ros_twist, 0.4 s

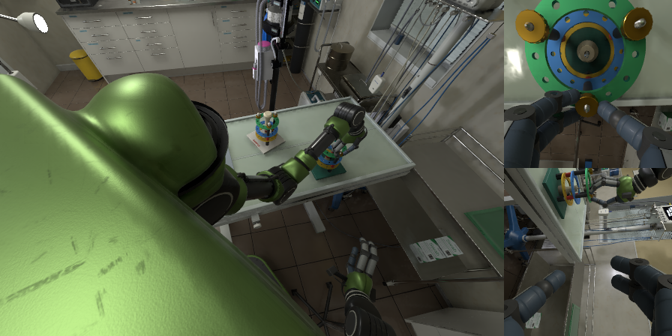R 408 -73 197, 90 40 -17, 16 6 99, 49, tips 0 -34 145, 12 33 146, -12 33 146. L 701 205 169, 0 0 -100, 87 -50 -1, 17, tips 0 18 146, 12 -17 147, -12 -15 147. Base. Head 52 57. Camera 76 55 812, 34 43 -83, 79 -62 0

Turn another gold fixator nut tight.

right_twist: {linear: {x: 0.000, y: 0.000, z: 0.000}, angular: {x: 0.00, y: 0.00, z: 0.00}}
right_gripper: {position: 0.049}
right_thumb: {thumb_x: 0.000, thumb_y: 0.000, thumb_z: 0.000}
right_index: {index_x: 0.000, index_y: 0.000, index_z: 0.000}
right_middle: {middle_x: 0.000, middle_y: 0.000, middle_z: 0.000}
left_twist: {linear: {x: -0.001, y: 0.000, z: -0.001}, angular: {x: 0.01, y: 0.01, z: -1.88}}
left_gripper: {position: 0.000}
left_thumb: {thumb_x: 0.000, thumb_y: -0.015, thumb_z: -0.005}
left_index: {index_x: 0.000, index_y: 0.012, index_z: -0.003}
left_middle: {middle_x: 0.000, middle_y: 0.010, middle_z: -0.005}
cmd_vel: {linear: {x: 0.000, y: 0.000}, angular: {z: 0.000}}
head: {pan: 0.00, tilt: 0.00}
